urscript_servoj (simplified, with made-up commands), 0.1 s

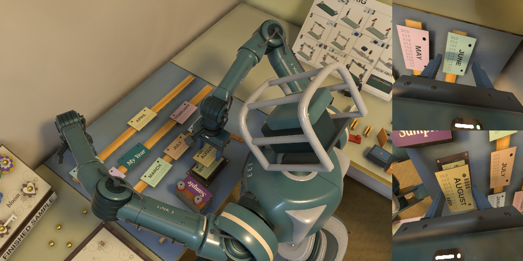R joints 121 19 -100 120 -64 77 5, 298 -18 95, 1 -1 -100, 100 1 1, 59. L joints 106 25 -119 54 -65 82 -68, 612 242 42, 0 0 -100, 100 -2 0, 67. Torso joints 249. Base. Camera -52 549 1055, 36 -50 -79, -79 -61 3
right: servoj([2.1204, 0.3265, -1.7453, 2.0994, -1.1118, 1.3437, 0.0918])
right: rq_move(118)
left: servoj([1.8581, 0.4327, -2.0768, 0.9353, -1.1340, 1.4296, -1.1883])
left: rq_move(99)
set_torso([0.249])
set_base([0.000, 0.000, 0.0000])

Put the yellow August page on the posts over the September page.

right: servoj([2.1070, 0.3236, -1.7565, 2.1076, -1.1300, 1.3289, 0.1008])
right: rq_move(119)
